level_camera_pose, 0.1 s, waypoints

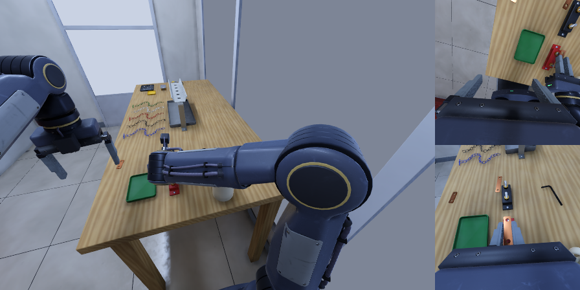R -174 429 432, -21 70 69, 96 2 28, 17. L -334 300 311, 0 100 0, 90 0 44, 110. Camera 503, 0 60 80, 100 0 0
R456607358479570569596502528017 L416575328500600500590500544110

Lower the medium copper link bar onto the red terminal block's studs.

R457608356477561576596501528000 L417575328500600500590500544110
